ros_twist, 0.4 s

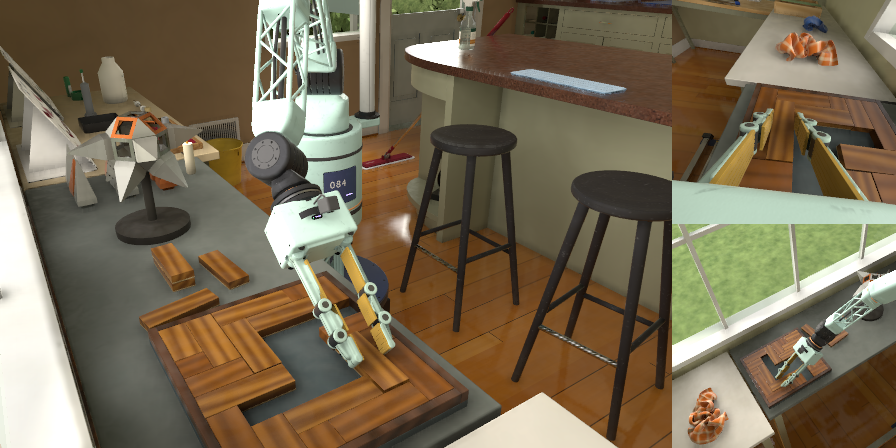R 1013 -506 58, 80 0 -60, 0 -100 0, 43. Base. Camera 1561 -887 581, -77 47 -44, 53 85 -2

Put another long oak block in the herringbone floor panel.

twist: {linear: {x: 0.000, y: 0.000, z: 0.000}, angular: {x: 0.00, y: 0.00, z: 0.00}}
gripper: {position: 0.058}
cmd_vel: {linear: {x: 0.000, y: 0.000}, angular: {z: 0.000}}
